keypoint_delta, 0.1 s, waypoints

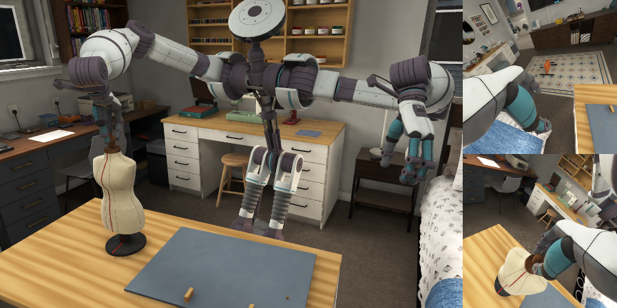R -410 323 1050, -2 100 -1, 11 1 99, 22, tips 22 35 153, 34 76 155, 8 78 154. L 404 325 750, -23 97 -3, -11 0 99, 76, tips 21 -10 154, 30 -106 155, 6 -106 155. Camera 754, -1 35 94, 100 2 0

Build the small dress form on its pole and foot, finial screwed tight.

R497500501494501518514500482t502515497i499493498m500494498 L499499501500499504501499495t500500500i500500500m500500500
